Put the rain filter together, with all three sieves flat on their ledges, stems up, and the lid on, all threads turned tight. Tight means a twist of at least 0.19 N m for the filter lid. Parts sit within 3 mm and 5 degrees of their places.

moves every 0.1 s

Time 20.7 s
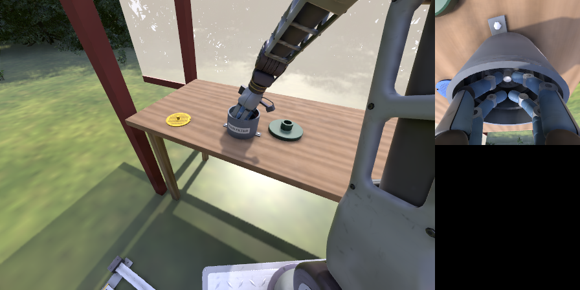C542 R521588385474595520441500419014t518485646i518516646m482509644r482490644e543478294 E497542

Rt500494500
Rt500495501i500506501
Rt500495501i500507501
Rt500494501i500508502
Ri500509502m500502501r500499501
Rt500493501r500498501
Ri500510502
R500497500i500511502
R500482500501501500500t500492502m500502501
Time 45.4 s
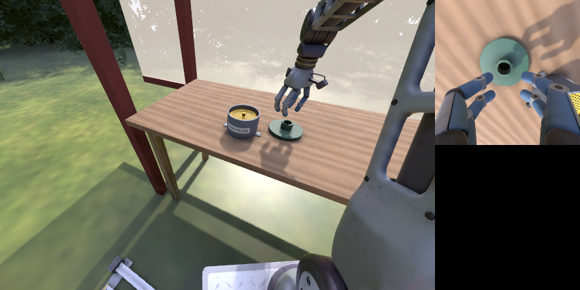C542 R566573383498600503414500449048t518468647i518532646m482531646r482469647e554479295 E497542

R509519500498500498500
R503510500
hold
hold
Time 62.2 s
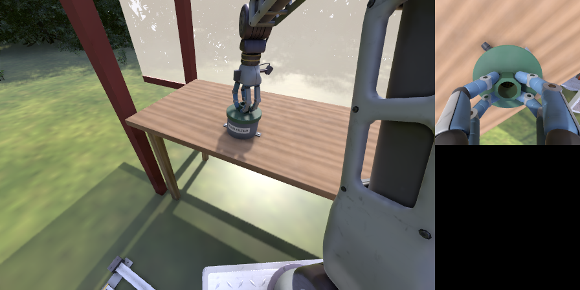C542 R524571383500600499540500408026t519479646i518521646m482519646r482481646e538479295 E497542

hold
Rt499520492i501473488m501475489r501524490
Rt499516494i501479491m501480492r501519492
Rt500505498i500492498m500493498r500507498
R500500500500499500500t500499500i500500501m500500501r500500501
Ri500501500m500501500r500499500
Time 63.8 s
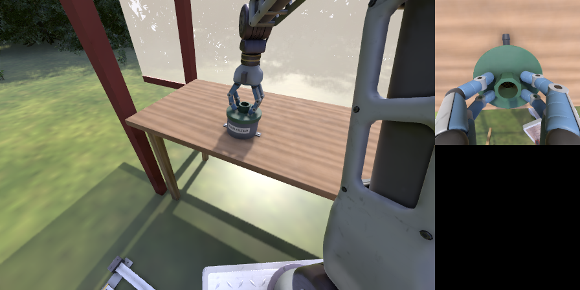C542 R524571383500600500592500462045t518469646i518531646m482531647r482470646e538479295 E497542

R500500501500448500500m500499500
R500500501500448500500
R500500500500448500500
R500500500500448500500
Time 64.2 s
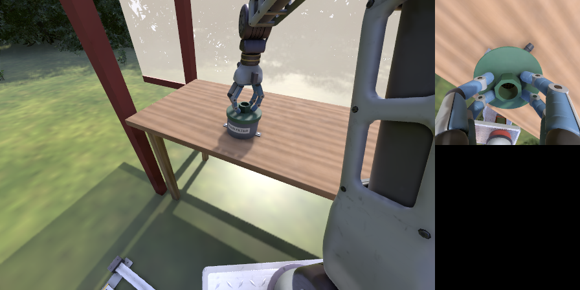C542 R524571383500600499596500528045t518469646i518530646m482531647r482470646e538479295 E497542

R500500500500448500500t500501500i500499500m500498500
R500500500500448500500t500504500i500495500m500495500r500504500
R500500500500451500500t500508500i500492500m500492500r500508500
R500500500500469500500t500510500i500490500m500495500r500511500
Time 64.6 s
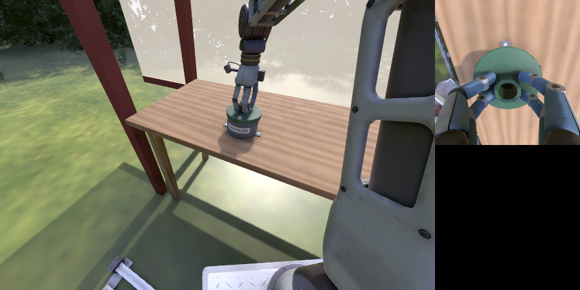C542 R524571383500600499545501589034t518475646i518525646m482525647r482474646e538479295 E497542

R500500500500488500500t500504500i500496500m500495500r500504500
Rt500504500i500496500m500498500r500499500
Rt500503499i500493498m500492498r500507498
R500500500500500500500t500512496i500481493m500480493r500520493
R500500500500503500500t500518492i500473488m500471487r500529488
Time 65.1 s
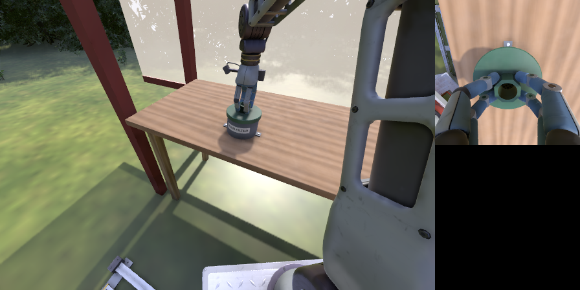C542 R524571383500600499541501591025t518480646i518521646m482522646r482477646e538479295 E497542

R500500500500522500500t500514495i500479492m500477491r500523492
R500500500500543500500t500514494i500479491m500477490r500524491
R499499500500552500500t500515494i500477490m500475490r500525490
R499499499500553500500t500516493i500475489m500473488r500527489
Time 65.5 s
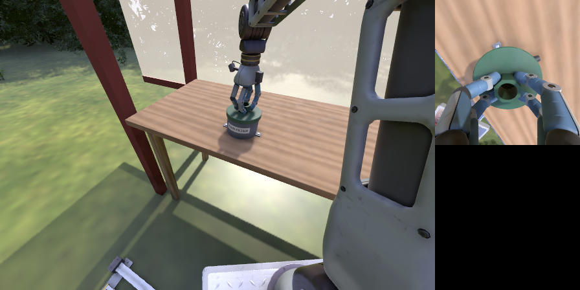C542 R524571383500600499581500559022t519481645i518520646m482521646r482478646e538479295 E497542

R499500499500553500500t499518492i500472487m500470486r500529487
R499500499500552500500t499519492i500471487m500469486r500530487
R499499499500546500500i500471486
R499499499500536500500
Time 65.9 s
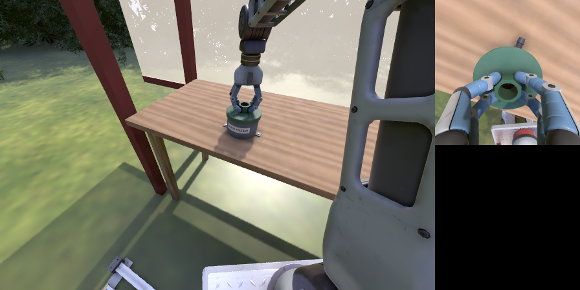C542 R524571383500600499599500489022t519482645i518520646m482521646r482479646e538479295 E497542

R499499499500521500500
Ri500472487m500467485
Rt500515493i500474487m500469486r500529487
Rt500513494i500476489m500471488r500527489
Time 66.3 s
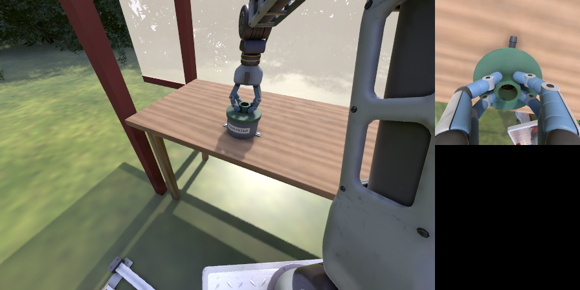C542 R524571384500600500596500473017t519484645i518517645m482523646r482479646e538479295 E497542

Rt499510496i500482493m500478492r500520493
Rt499503499i500494498m500492498r500507498
Rt499499500i500501500m500499500r500501500
Rt500499500m500500501r500499500
Rt500499500m500499500
Rt500499500i500501500m500500499r500499500
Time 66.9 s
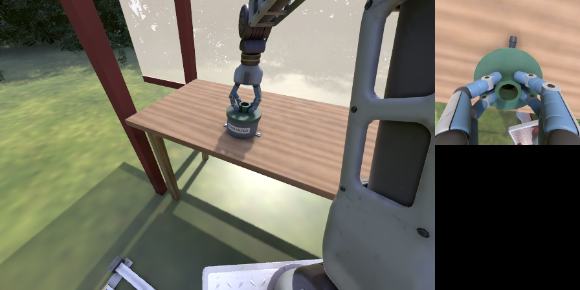C542 R524571384500600500596500472021t519483645i518519646m482526647r482477646e538479295 E497542

Rt500497500i500503500m500501499r500498500
Rt499490501i500509500m500505499r500493500
Rt499486501i500514500m500508499r500490500
Rt499490501i500513500m500506500r500494500
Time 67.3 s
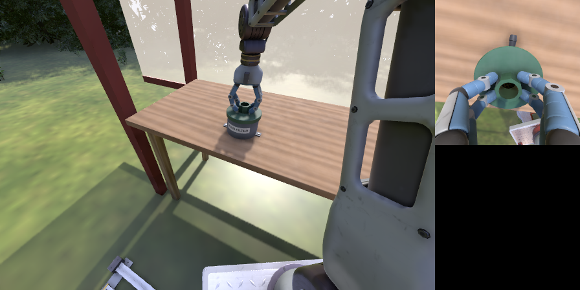C542 R524571383500600499596500471037t519474646i518527646m482530646r482471646e538479295 E497542

Rt500496501i500507500m500502500r500498500
Ri500501500m500499500
R500498500t500497500i500501500m500501500r500497500
R500485500t500493500i500504500m500505500r500494500
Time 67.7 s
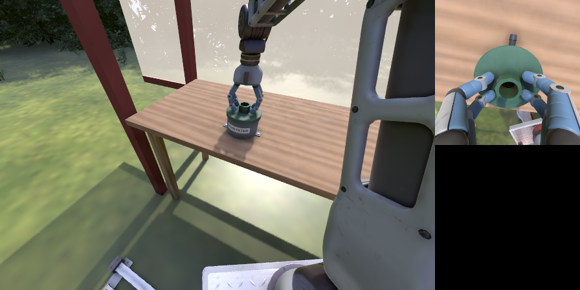C542 R524571383500600499596500471048t518469647i518533646m482532646r482468646e538479295 E497542

R501470498501500500500t500491500i500507500m500508500r500492500
R502464493505500501500
R502465487510500502500r500496500
R503467482514500502500
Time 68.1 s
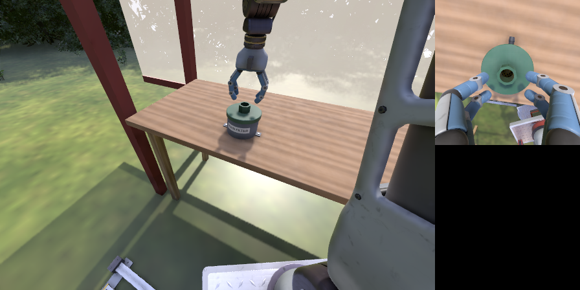C542 R525557380499600507596503471063t518460647i518539646m482540646r482461646e540475285 E497542

R503470479516500503500
R503475479515500503500
R503479483512500502500
R502488490507500501500
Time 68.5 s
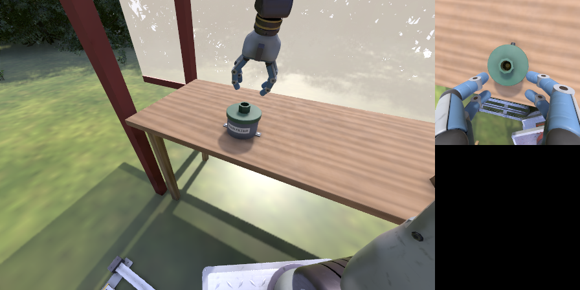C542 R526546373495596528595513473064t518460647i518540646m482540646r482460646e543469263 E497542

hold
hold
hold
hold
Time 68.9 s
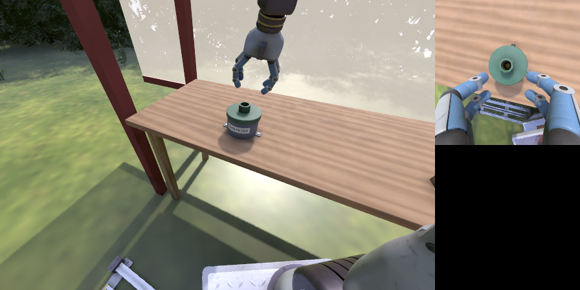C542 R526545372495595530595514473064t518460647i518540646m482540646r482460646e544469261 E497542

hold
hold
hold
hold
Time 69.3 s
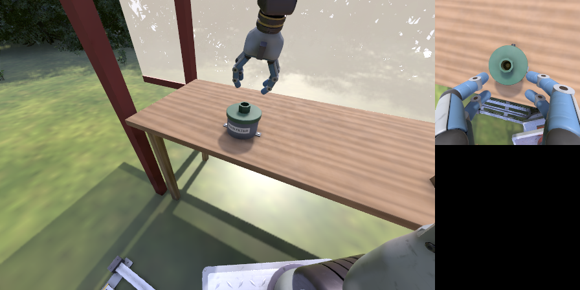C542 R526545372495595530595514473064t518460647i518540646m482540646r482460646e544469261 E497542

hold
hold
hold
hold
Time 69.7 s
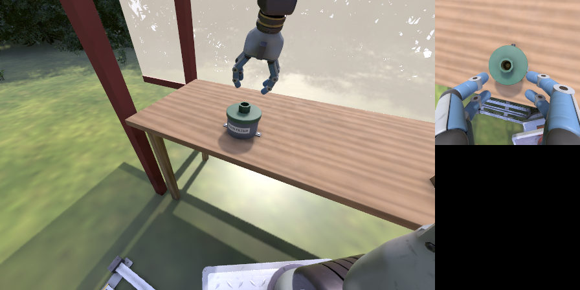C542 R526545372495595530595514473064t518460647i518540646m482540646r482460646e544469261 E497542

done
